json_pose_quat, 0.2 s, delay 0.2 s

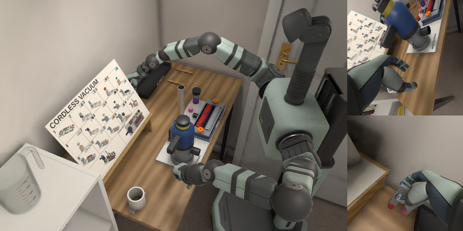R 697 -333 134, 18 38 -91, 90 -43 0, 23, tips 13 22 104, 20 57 105, 6 57 105, -8 34 56. L 446 181 142, -1 1 -100, -51 86 1, 42, tips 12 -12 104, 19 -66 105, 5 -66 105, -9 -34 56. Base. Camera 489 776 1092, -1 -70 -71, -100 1 0
{"right": {"position": [0.697, -0.333, 0.134], "rotation": [0.116, -0.826, -0.522, -0.182], "gripper": 0.023, "thumb": [0.013, 0.022, 0.104], "index": [0.020, 0.057, 0.105], "middle": [0.006, 0.057, 0.105], "ring": [-0.008, 0.034, 0.056]}, "left": {"position": [0.446, 0.181, 0.142], "rotation": [0.002, 0.262, -0.965, -0.007], "gripper": 0.042, "thumb": [0.012, -0.012, 0.104], "index": [0.019, -0.066, 0.105], "middle": [0.005, -0.066, 0.105], "ring": [-0.009, -0.034, 0.056]}, "base": [0.000, 0.000, 0.000]}

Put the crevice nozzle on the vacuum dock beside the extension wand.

{"right": {"gripper": 0.012, "thumb": [0.013, 0.027, 0.104], "index": [0.020, 0.050, 0.105], "middle": [0.006, 0.049, 0.105]}, "left": {"index": [0.019, -0.067, 0.105], "ring": [-0.009, -0.034, 0.055]}}
